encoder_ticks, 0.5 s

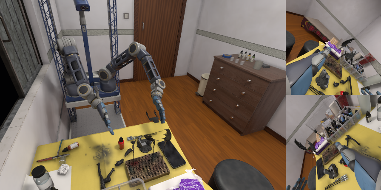R joints -6 33 7 94 108 21 -11, 843 102 907, 33 93 -15, 75 -35 -56, 24, tips 46 87 63, 22 120 81, 4 127 89, -15 121 83. L joints 51 45 35 90 83 37 -25, 840 273 901, 44 -89 -8, -83 -44 34, 25, tips 47 -87 63, 22 -121 81, 3 -129 86, -15 -121 82. Torso joints 326. Camera 1423 0 1393, -79 31 -52, 33 94 4
1977,2423,2130,3123,3278,2284,1925,24,46,87,63,22,120,81,4,127,89,-15,121,83,2633,2559,2442,3067,2995,2468,1765,25,47,-87,63,22,-121,81,3,-129,86,-15,-121,82,326

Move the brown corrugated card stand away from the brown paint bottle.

done
